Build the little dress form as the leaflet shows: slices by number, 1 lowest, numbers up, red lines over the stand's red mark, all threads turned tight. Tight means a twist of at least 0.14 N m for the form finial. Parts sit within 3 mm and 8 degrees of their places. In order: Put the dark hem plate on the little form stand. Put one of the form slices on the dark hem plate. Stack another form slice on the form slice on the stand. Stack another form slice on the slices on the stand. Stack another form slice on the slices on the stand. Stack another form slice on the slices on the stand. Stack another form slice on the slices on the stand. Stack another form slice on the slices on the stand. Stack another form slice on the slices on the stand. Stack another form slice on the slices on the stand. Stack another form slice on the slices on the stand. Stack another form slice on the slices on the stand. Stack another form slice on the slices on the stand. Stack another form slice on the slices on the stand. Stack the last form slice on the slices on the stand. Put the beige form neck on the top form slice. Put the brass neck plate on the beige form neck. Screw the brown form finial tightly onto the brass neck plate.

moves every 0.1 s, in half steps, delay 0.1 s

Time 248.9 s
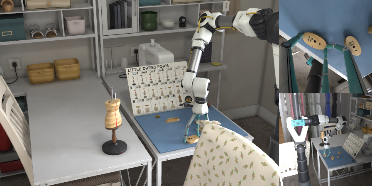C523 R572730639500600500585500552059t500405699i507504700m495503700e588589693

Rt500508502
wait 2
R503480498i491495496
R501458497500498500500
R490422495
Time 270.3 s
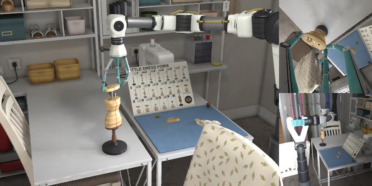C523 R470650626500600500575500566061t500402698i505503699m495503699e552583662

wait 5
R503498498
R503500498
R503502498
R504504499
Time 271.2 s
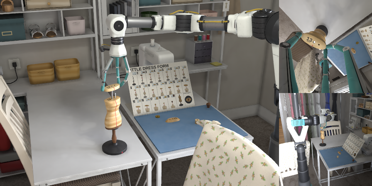C523 R470649626500600500575500566061t500402698i505503699m495503699e552583662

hold
hold
hold
hold
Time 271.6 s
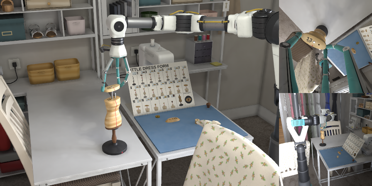C523 R470650626500600500575500566061t500402698i505503699m495503699e552583662

R503496498
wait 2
R503492498
R503490498
R505490497
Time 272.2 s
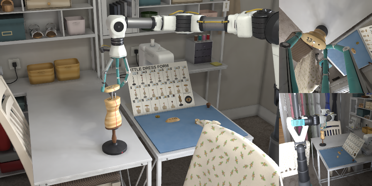C523 R470650626500600500575500566061t500402698i505503699m495503699e552583662

hold
hold
R503496498500502500500
hold
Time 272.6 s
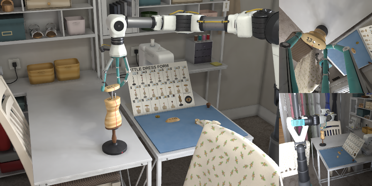C523 R470650626500600500575500566061t500402698i505503699m495503699e552583662

hold
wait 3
R503498498i495491497m505493498
hold
R503500498
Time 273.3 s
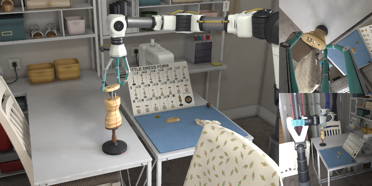C523 R470649626500600500575500566061t500402698i505503699m495503699e552583662

R502500499
hold
R503500498
hold
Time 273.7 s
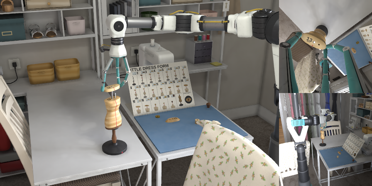C523 R470650626500600500575500566061t500402698i506503699m495503700e552583662

hold
R503512498
R503524498501498502500
R503536498
R502534499
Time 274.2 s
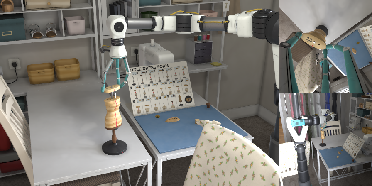C523 R470651625500600500575500566061t500402698i506503699m495503700e552584662

R503536498
R503538498
R503534498
R502526499
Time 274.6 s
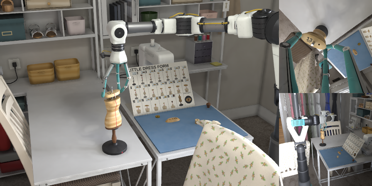C523 R470658625500600500575500566061t500402698i506503699m495503700e552586662

hold
R503506498
hold
hold
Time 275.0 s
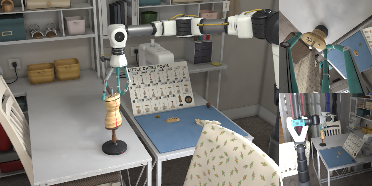C523 R470662626500600500575500566061t500402698i506503699m495503700e552588662

hold
Rt500495499i503502501m497502500
Rt500493498i504502501
Rt500493497m498502499
Rt500494498i502500500m499501500
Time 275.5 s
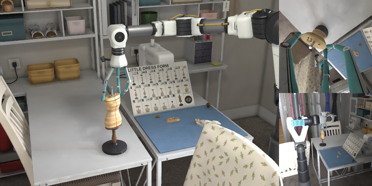C523 R470662626500600500575500566067t500398697i508505700m493504700e553588662

Rt500498499i499499499
Rm500499500
Rm501499500
Ri498499500
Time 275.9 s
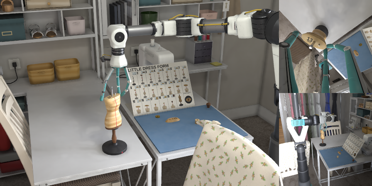C523 R470662625500600500575500566072t500393695i509505700m492505699e553588662

Ri497498500
hold
Rt500501501
hold
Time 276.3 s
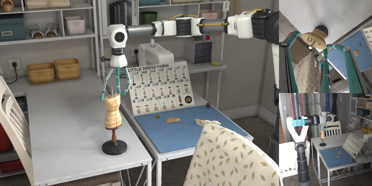C523 R470662626500600500575500566070t500394695i507505700m492505700e553588662

Ri499498499
Ri500498499
Ri501498499
Ri502499499
